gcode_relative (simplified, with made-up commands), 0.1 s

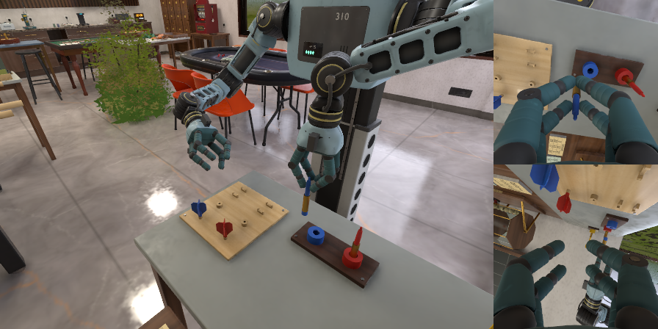R 488 -61 146, 25 90 -36, -94 14 -30, 25, tips 19 -21 131, 19 21 131, -19 21 131, -19 -21 131. L 413 173 161, 3 -3 -100, -18 98 -4, 0, tips 19 6 131, 19 -7 130, -19 -11 131, -19 12 130. Base. Camera 828 403 487, -59 -61 -53, -71 70 -2

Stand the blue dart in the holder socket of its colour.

T1 G91 G1 X0.0 Y0.4 Z0.0 A0.0 B0.0 C0.0 S25.1
T2 G91 G1 X-1.2 Y5.0 Z-3.5
